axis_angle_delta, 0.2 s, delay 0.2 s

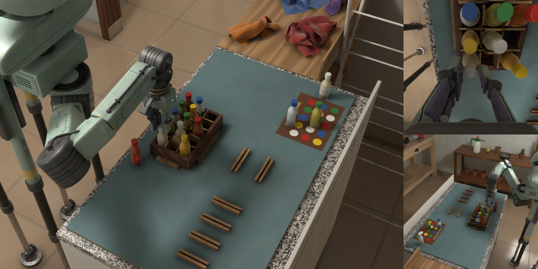R 467 93 130, 0 0 -100, 100 0 0, 27. Base. Camera 1096 -781 1273, -33 58 -74, 87 49 0

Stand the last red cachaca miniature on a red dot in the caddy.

position: 0.0 0.0 2.8
base: 0.0 0.0 0.0
